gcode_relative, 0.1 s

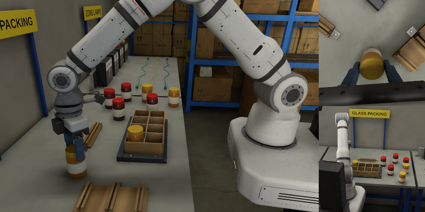R 630 183 81, 1 0 -100, -79 62 -1, 53. Base. Camera 313 702 479, 13 -90 -41, -99 -16 2

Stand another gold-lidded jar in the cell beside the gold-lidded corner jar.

G91 G1 X0.3 Y-0.1 Z15.5 A0.0 B0.0 C0.0 S42.0
